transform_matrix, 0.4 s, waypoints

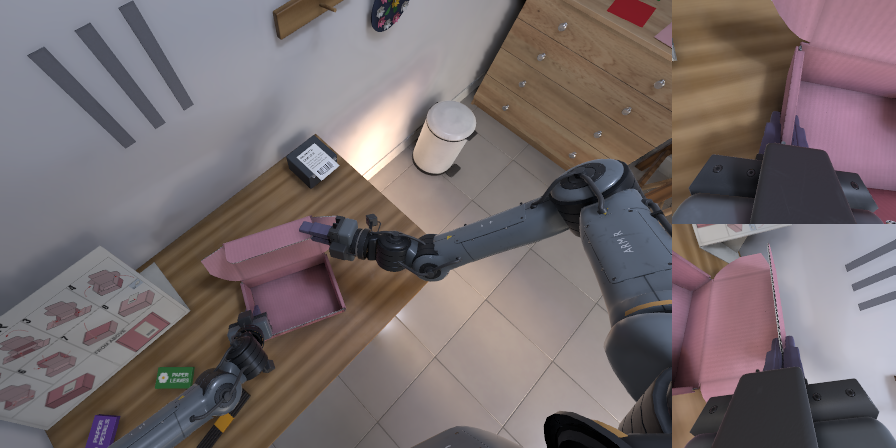R 478 -55 224, 64 73 -24, 37 -2 93, 6. L 380 155 27, 55 -3 -83, -5 -100 0, 13. Base. Camera 212 -21 926, 34 -14 -93, -38 -93 0
right matrix: -0.671 0.372 0.642 0.478 0.684 -0.024 0.729 -0.055 0.286 0.928 -0.238 0.224; gripper: 0.006
left matrix: 0.832 -0.049 0.552 0.380 -0.040 -0.999 -0.028 0.155 0.553 0.002 -0.833 0.027; gripper: 0.013
base: 0.000 0.000 0.000

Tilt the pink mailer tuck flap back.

right matrix: -0.716 0.111 0.689 0.486 0.693 -0.007 0.721 -0.057 0.085 0.994 -0.072 0.199; gripper: 0.000
left matrix: 0.818 -0.056 0.572 0.379 -0.045 -0.998 -0.033 0.155 0.573 0.002 -0.820 0.024; gripper: 0.004
